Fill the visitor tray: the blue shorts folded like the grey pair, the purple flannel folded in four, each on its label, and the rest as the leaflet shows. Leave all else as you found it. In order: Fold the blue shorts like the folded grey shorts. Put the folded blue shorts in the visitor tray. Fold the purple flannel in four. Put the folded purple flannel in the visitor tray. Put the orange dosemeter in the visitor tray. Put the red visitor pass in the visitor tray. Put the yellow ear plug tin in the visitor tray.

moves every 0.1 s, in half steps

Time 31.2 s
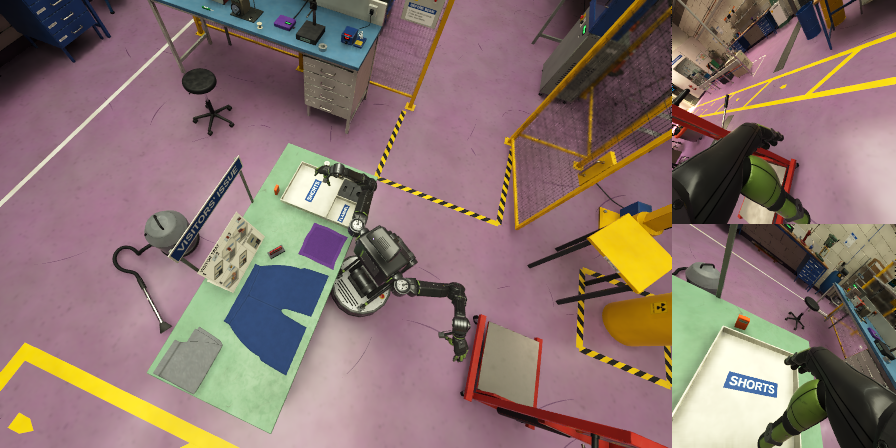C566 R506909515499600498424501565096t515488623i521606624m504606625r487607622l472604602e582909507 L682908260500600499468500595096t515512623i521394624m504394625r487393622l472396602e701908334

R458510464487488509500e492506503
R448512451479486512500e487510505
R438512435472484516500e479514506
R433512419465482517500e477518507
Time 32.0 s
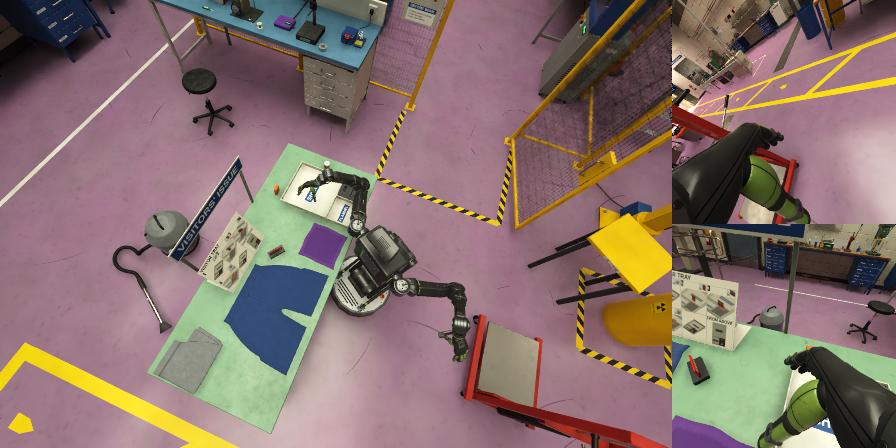C566 R481911480485584447409509540096t515488623i521606624m504606625r487607622l472604602e570913510 L681908260500600499468500595096t515512623i521394624m504394625r487393622l472396602e701908334

R447468357425478508500e452516503
R457454355417480502500e448520502
R467438357410482494500e449516500
R471426366405484485500e444514497
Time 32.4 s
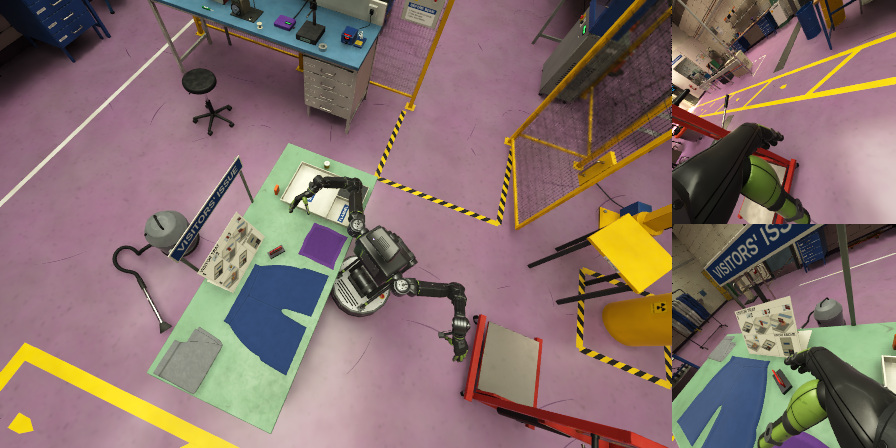C566 R472900448495539408405525516096t515488623i521606624m504606625r487607622l472604602e558916510 L681908260500600499468500595096t515512623i521394624m504394625r487393622l472396602e701908334

R474416379402484473500e442510496
R475412395401484461500e439510493
R470412415400486449500e436510489
R459420429401488439500
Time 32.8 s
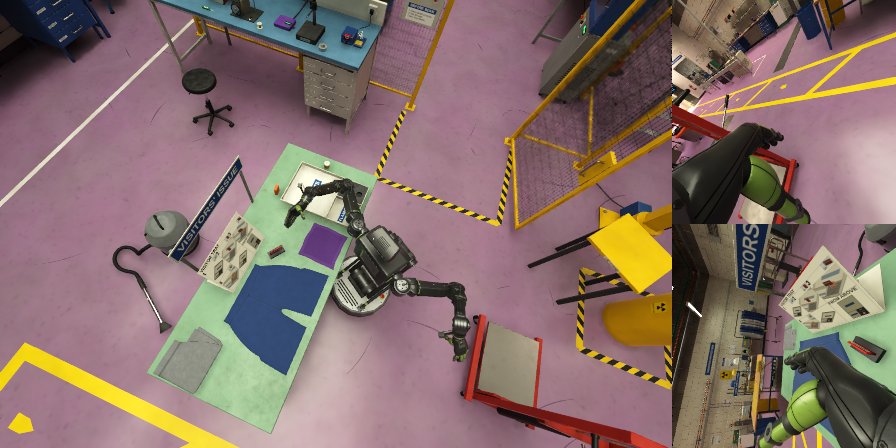C566 R467879425506467406415548477096t515488623i521606624m504606625r487607622l472604602e544918508 L682908260500600499468501595096t515512623i521394624m504394625r487393622l472396602e701908335

R445440444406490428500
R432460452409490416500
R424484459417492411500
R428492470425498412500
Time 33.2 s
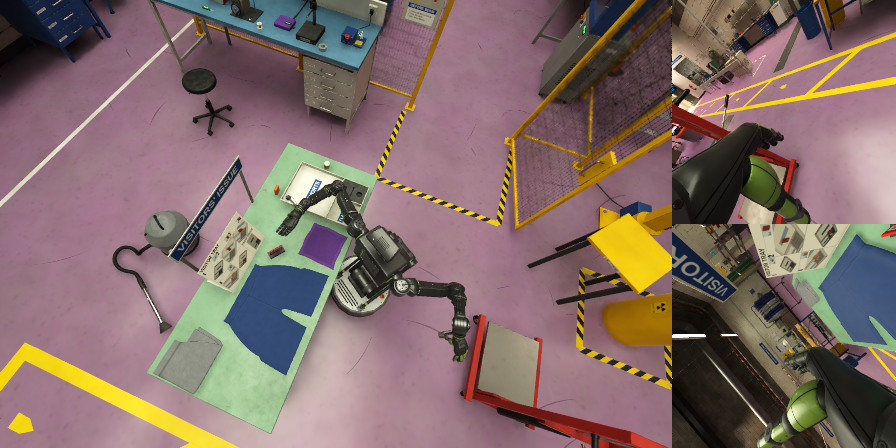C566 R452868416475420446452559435096t515488623i521606624m504606625r487607622l472604602e530917504 L681908260500600499468500595096t515512623i521394624m504394625r487393622l472396602e701908334

R441490485431502418500
R454494498434506421500
R461508503437508418500
R456524508434508412500
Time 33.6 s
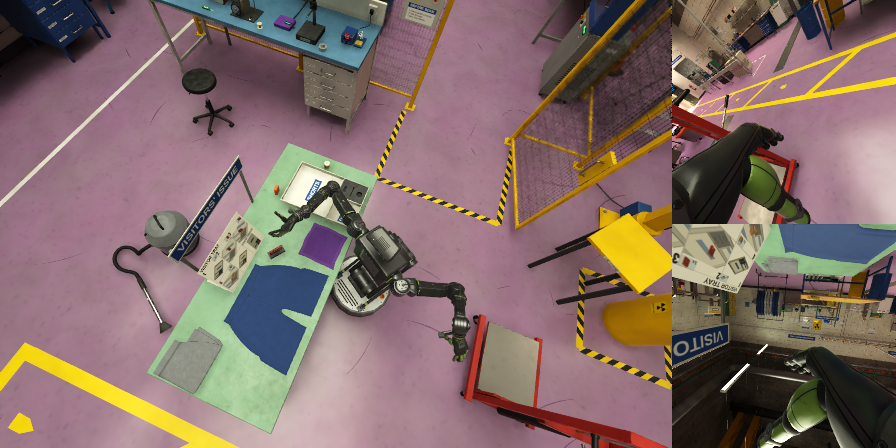C566 R439868416426434487481539410096t515488623i521606624m504606625r487607622l472604602e522913500 L682908260500600499468500595096t515512623i521394624m504394625r487393622l472396602e701908335

R454534509430508411500
R461540508427510411500
R472548502428512414500
R487552496433514419500
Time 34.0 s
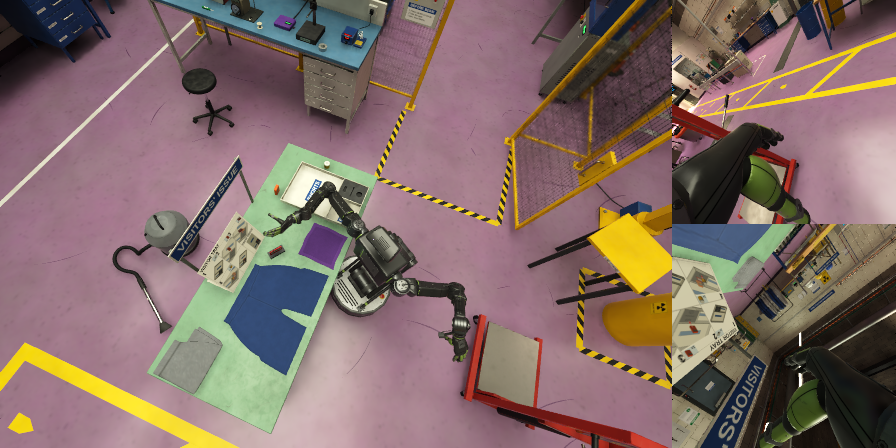C566 R431879419401494514486497401096t515488623i521606624m504606625r487607622l472604602e514909496 L681908260500600499468500595096t515512623i521394624m504394625r487393622l472396602e701908335

R502552487437516423500
R513554482441518425500
R523552480448520428500
R530548479454520433500
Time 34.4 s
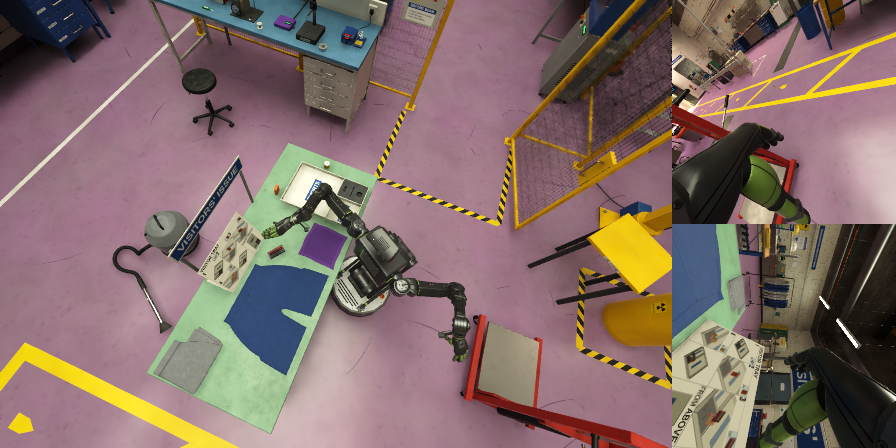C566 R434893416417554516463469412096t515488623i521606624m504606625r487607622l472604602e509906491 L682908260500600499468500595096t515512623i521394624m504394625r487393622l472396602e701908335

R535542479459522438500e475498479
R537538478464522441500e475500479
R541534480471520446500e477498478
R540530486475520450500
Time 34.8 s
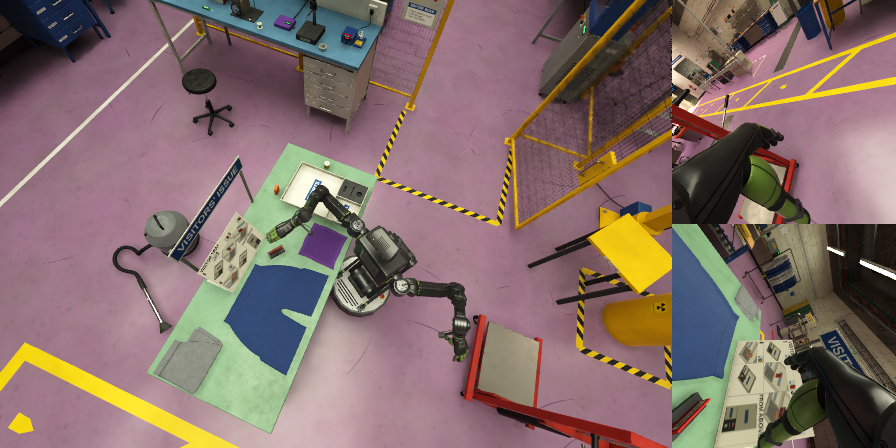C566 R444903411450586507437469429096t515488623i521606624m504606625r487607622l472604602e504906487 L682908260500600499468500595096t515512623i521394624m504394625r487393622l472396602e701908334

R537530491481520453500
R536528500486520455500
R531526509490518457500
R524524514493516463500
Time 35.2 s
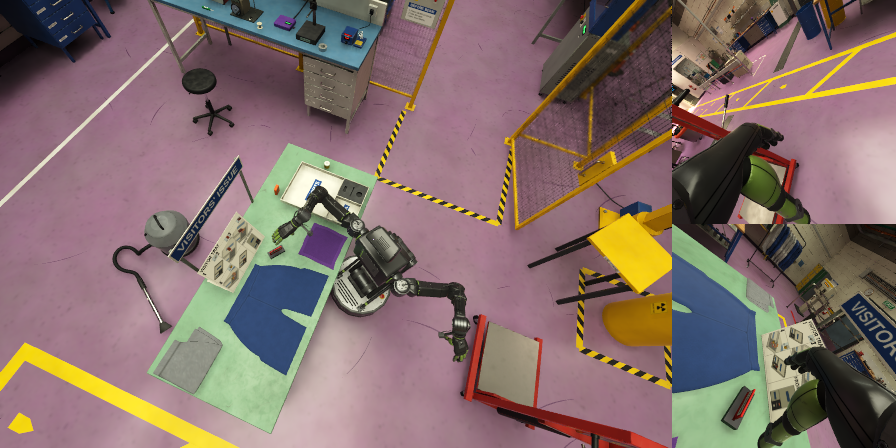C566 R453910411482598501419486442096t515488623i521606624m504606625r487607622l472604602e502905485 L682908260500600499468500595096t515512623i521394624m504394625r487393622l472396602e701909335

R517520515496514471500e496508498
R512514512499510479500
R507510508501506485500
R503504504
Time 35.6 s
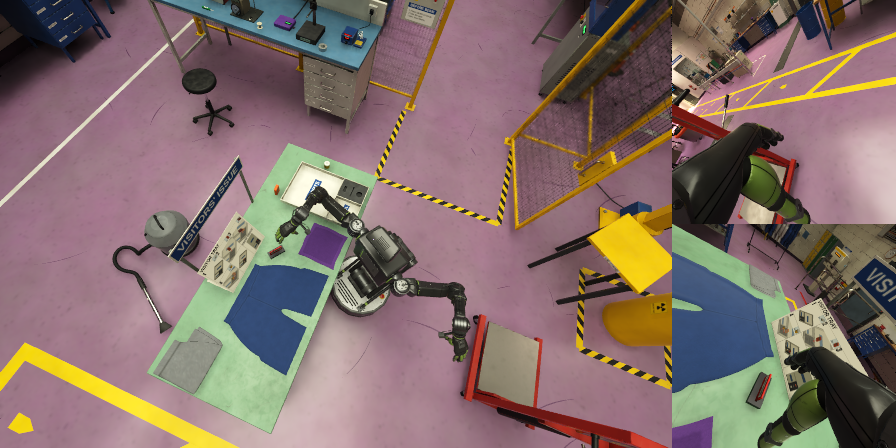C566 R457913414499600500414499449096t515488623i521606624m504606625r487607622l472604602e502906485 L682908260500600499468500595096t515512623i521394624m504394625r487393622l472396602e701909335

hold
R498500499500500500500
hold
hold
R492500494t500510501i500490501m500489500r500489500l500492504 L473506491500504500500t500490501i500510501m500511500r500511500l500508504
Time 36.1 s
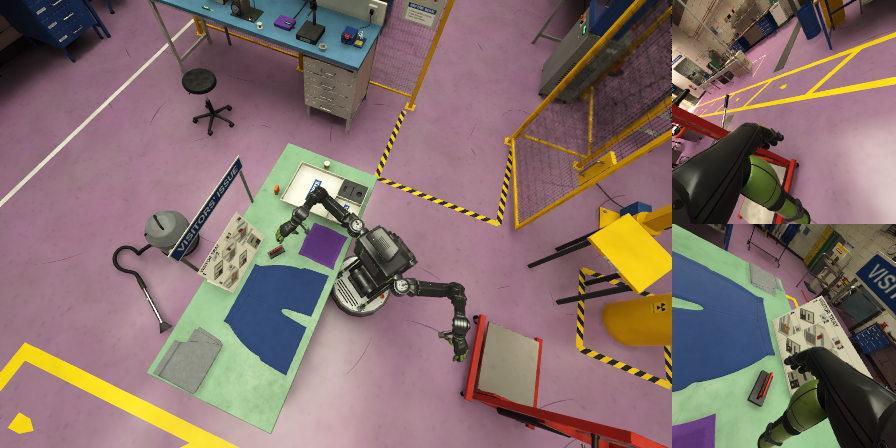C566 R458913414500600500414500450096t515488623i521605624m504606625r487606622l472604602e502906485 L681908260500600499468500595096t515512623i521395624m504394625r487393622l472396602e701909335

R483502489500498500500t500512501i500488501m500488500r500488500l500491505 L445516485500510500500t500489501i500512501m500512500r500512500l500509505
R474506485500494500500t500513501i500487501m500488500r500489500 L421524480500514500500t500487501i500513501m500512500r500512500
R469508485500494500500t500512500i500489500m500488500r500488500l501493503 L408528480500516500500t500488500i500511500m500512500r500512500l501507503
R469510485500494500500t500512500i500489500m500488500r500488500l501491503 L400530482500518500500t500488500i500511500m500512500r500512500l501509503
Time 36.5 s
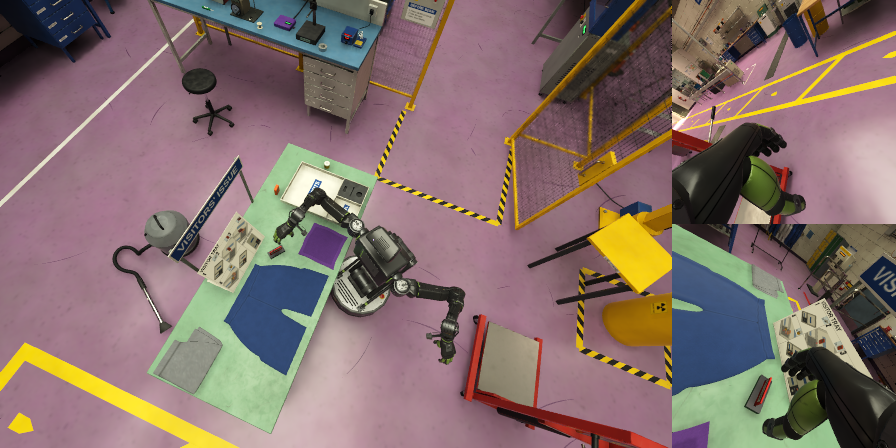C566 R452915411500600500415500447069t515505625i521588626m504589625r488589622l472593608e500907482 L664914256500600499478501598069t515495625i521412626m504411625r488411622l472407608e700909328

R470510483500494500500t500512500i500490500m500488500r500488500l500490502 L398530486500520500500t500488500i500510500m500512500r500512500l500510502
R470510483500494500500t500503500i500499500m500499500r500495500l500492501 L399530489502520501500t500497500i500501500m500501500r500505500l500508501
R469510485500494500500t501515498i500493499m500496499r500495500l500493500 L399530493502520501500t501485498i500507499m500504499r500505500l500507500e484500441
R470510483500494500500t500503500i500496500m500496500 L397528497500520500500t500497500i500504500m500504500
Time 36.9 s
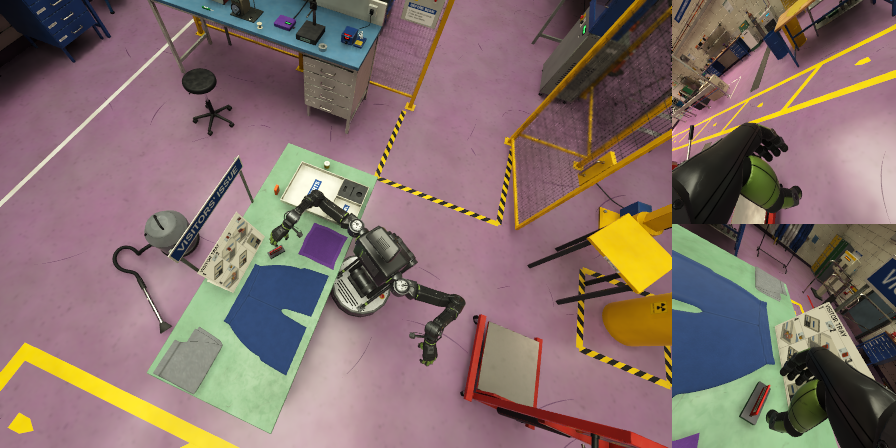C566 R446917408500600500418500443048t516518624i521580625m504582625r488580622l473582609e497907479 L642920254500600500493500600048t516483624i521420625m504418625r488420622l473418609e697908317

R470512483500494500500t500502500r500497500 L396528499500520500500t500498500
R470512483500494500500t500507500i500495500m500497500 L399526502500520500500t500493500i500505500m500503500
R471514486500494500500t500499500i500499500m500499500 L398528504502520501500t500501500i500501500m500501500
R471514486500494500500e494500490 L399526507502520501500
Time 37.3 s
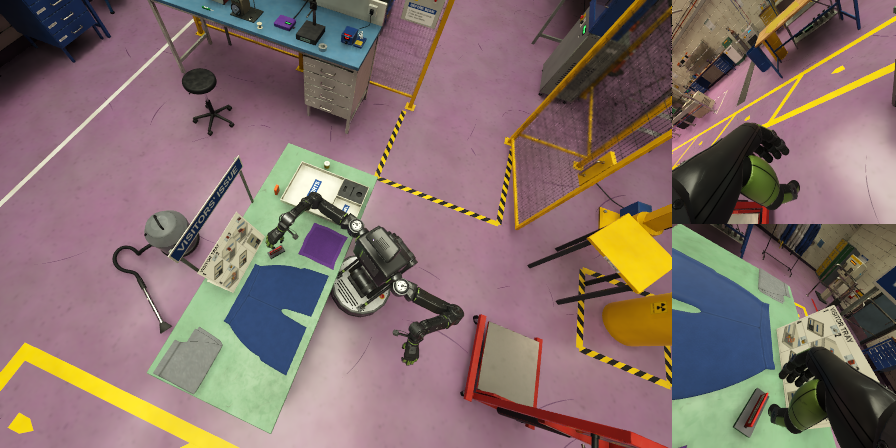C566 R440920404500600500421500439042t515520624i521576625m504578625r488578622l473580609e494908475 L620926254500600500508500600042t515480624i521424625m504422625r488421622l473420609e691906303

R472514484499494502500i500502500 L398526508500522500500i500498500e449498422
R474514485499494502500 L397524510499522502500e444506422
R474516485500494500500 L396522512499522502500
R474514485500494500500t500499500 L399520516500520500500
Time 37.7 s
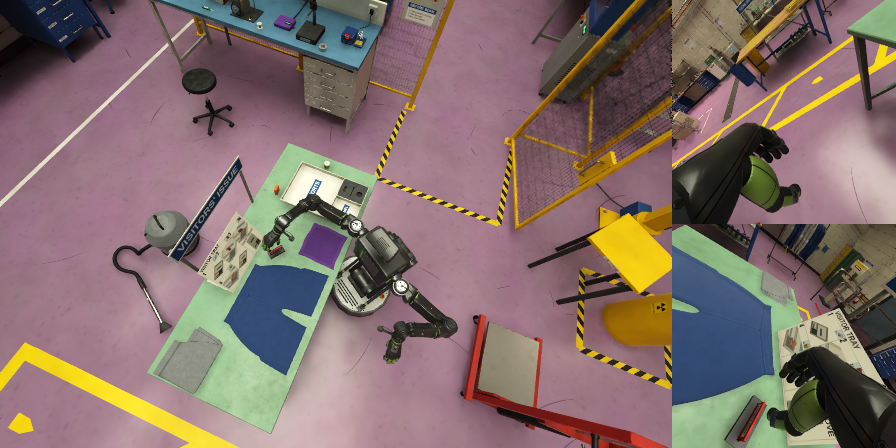C566 R434923401500600500424500435046t515517624i521577625m504578625r488578622l473580609e492908472 L598931257500600500524500597046t515484624i521423625m504422625r488421622l473420609e679906286

R474514485500494500500 L401518521500520500500
R474516485500494500500 L402516528502520501500
R476518486500494500500 L403514535501520503500
R478518485500494500500 L405512541499520502500
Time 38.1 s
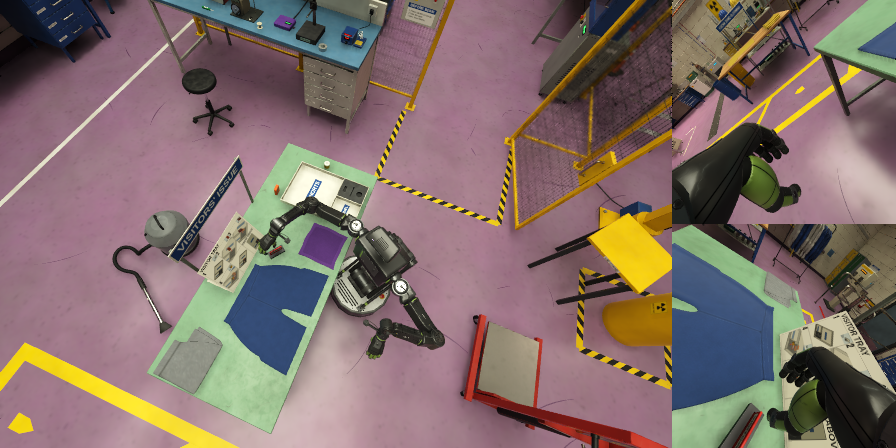C566 R429927398501600500427501432047t515516624i521577625m504578625r488578622l473580609e490909468 L577935263500600500538500593047t515484624i521423625m504422625r488421622l473420609e661909271

R478518485499494502500 L408510544500520500500
R478518485499494502500 L408510547500518500500
R479518488500494500500 L411512550500518500500
R480518486500492500500 L413510556499518502500
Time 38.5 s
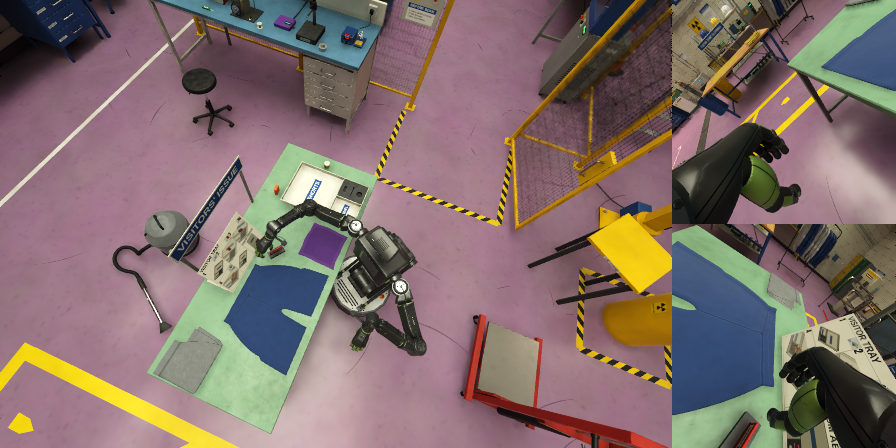C566 R424931395500600500430500428047t515516624i521577625m504578625r488578622l473580609e488911464 L557938273501600500550499586047t515484624i521423625m504422625r488421622l473420609e637914262

R480518486500492500500 L418508560499518502500e397512488
R482518487499494502500 L418510563500518500500e403498493
R482520487499494502500 L419510565500520500500e403488502
R482520487500492500500 L423510567501520503500e409490509
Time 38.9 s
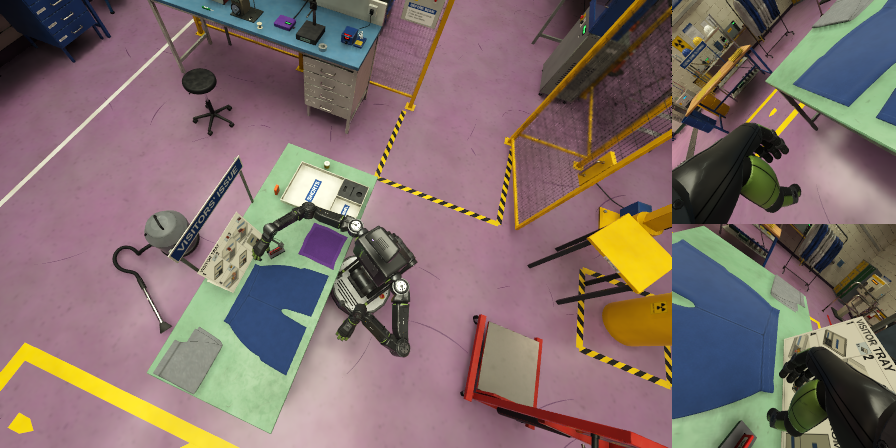C566 R419936391500600500434500425047t515516624i521577625m504578625r488578622l473580609e486912460 L538940287501600500562500578047t515484624i521423625m504422625r488421622l473420609e615914261

R485522486500492500500 L428512572501520503500e413484514
R486522487500492500500 L433512574500520500500e416482517
R486522487500492500500 L435512580500522500500
R486522487499494502500 L444516584501524503500
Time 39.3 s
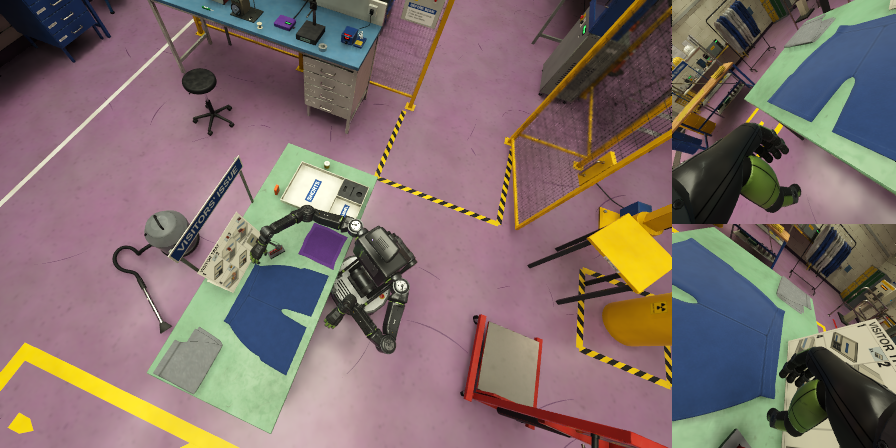C566 R416942389501600500439500421047t515516624i521577625m504578625r488578622l473580609e484914455 L523944303501600500574499568047t515484624i521423625m504422625r488421622l473420609e596911265

R486524487499494502500 L453522588502522501500
R488524488500494500500 L463522591e418506540
R488524488500492500500e493504477 L469524596e416482546
R487526489500492500500 L477524598e421468553
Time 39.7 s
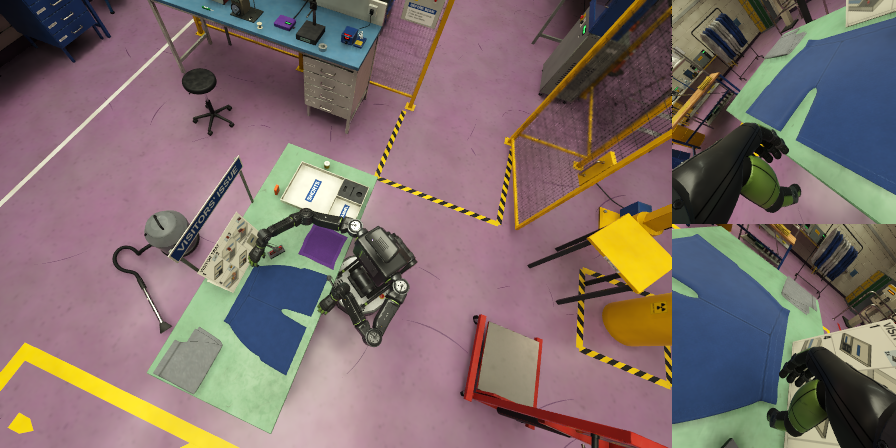C566 R412948386501600500443500418047t515516624i521577625m504578625r488578622l473580609e483916451 L514949323501600500578499562047t515484624i521423625m504422625r488421622l473420609e578911273

R488522488499494502500 L482522600501496503500e425452559
R491528487502494501500 L489526597500494500500e427456567
R493526488501494503500 L490524598500496500500e429460579
R492524489499494502500 L494524599500496500500e431480582
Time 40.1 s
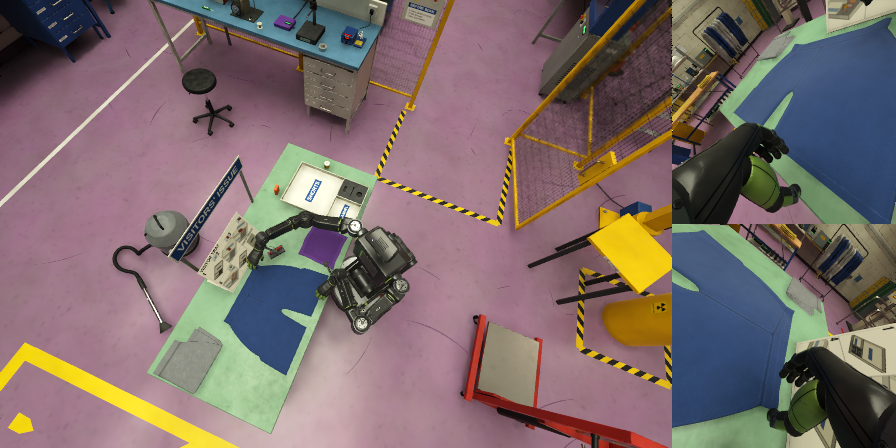C566 R410954384500600500447500415047t515516624i521577625m504578625r488578622l473580609e482918446 L511955345500600500576500564047t515484624i521423625m504422625r488421622l473420609e562902288

R492526489500494500500 L499524598500496500500e438490588
R492526489500494500500 L504522593502496501500e448504579
R496524489500494500500 L505518582e459512571
R497514492500496500500 L507514563500498500500e469510563
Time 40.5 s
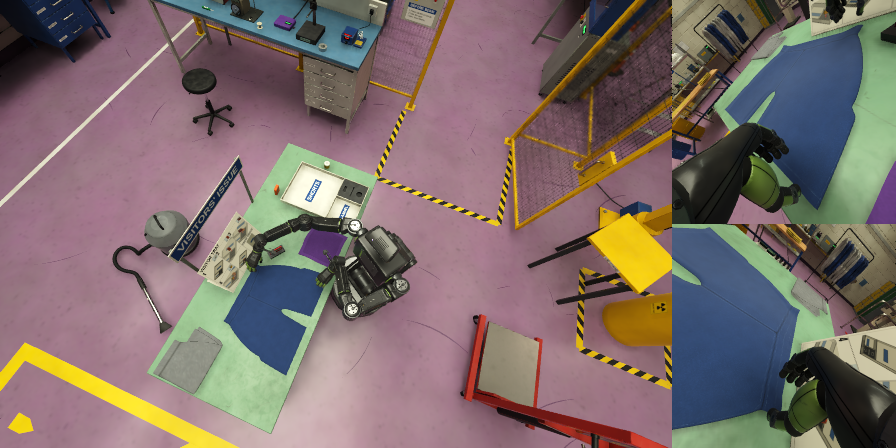C566 R407960382501600500451500413047t515516624i521577625m504578625r488578622l473580609e482919441 L511960364500600500575500566047t515484624i521423625m504422625r488421622l473420609e550902305

R499512493500496500500 L508512548500498500500
L507506528
R503498499
hold
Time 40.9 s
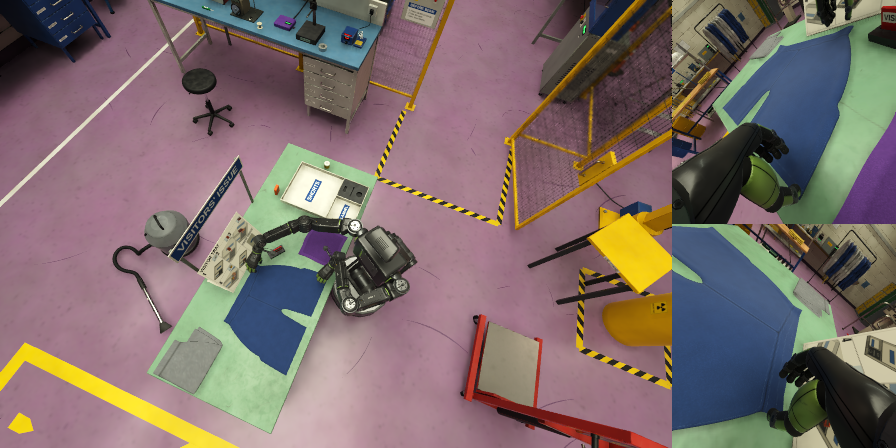C566 R407961381501600500452500412047t515516624i521577625m504578625r488578622l473580609e481920439 L512961369500600500574500567047t515484624i521423625m504422625r488421622l473420609e547903312

hold
hold
hold
R506496501 L504496500
R508494502
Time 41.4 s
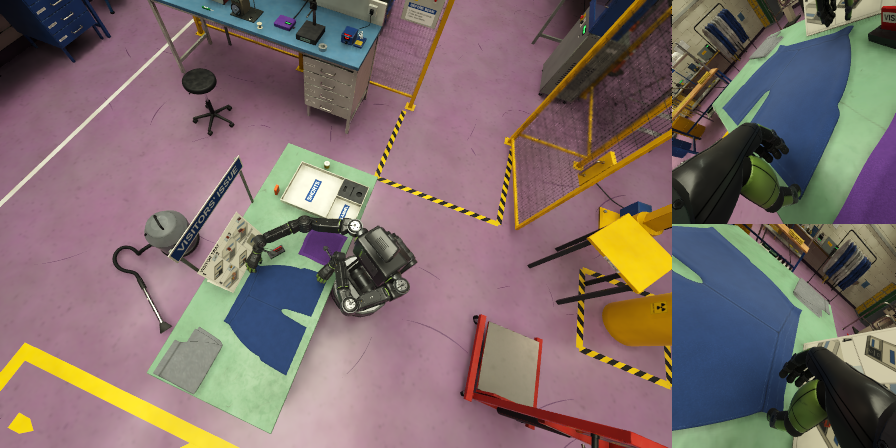C566 R407961381501600500452500412047t515516624i521577625m504578625r488578622l473580609e481920440 L512961369500600500574500567047t515484624i521423625m504422625r488421622l473420609e548903312

L505498498
hold
L503498499
hold
R503502499 L502502501
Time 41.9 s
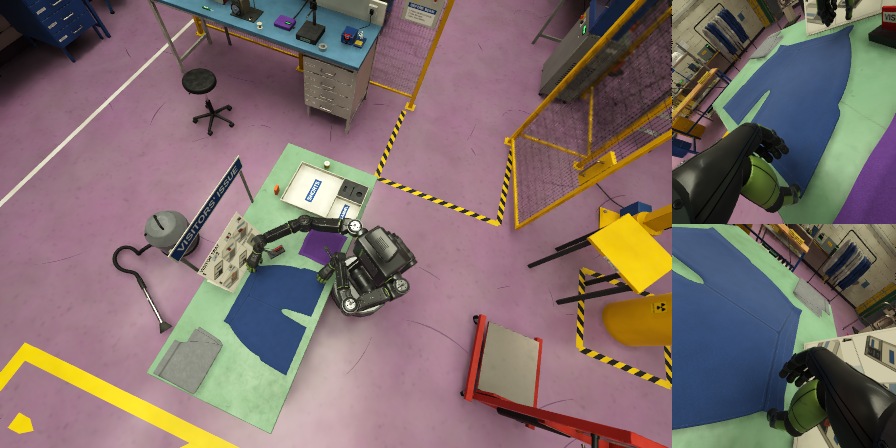C566 R408961381501600500452500412047t515516624i521577625m504578625r488578622l473580609e482920440 L512961369500600500574500567047t515484624i521423625m504422625r488421622l473420609e548903312

R502510501 L501510503500498500500
R499520502501498503500 L501520503
R496524503501496503500 L499526502500498500500
R496528503 L498530504499496502500
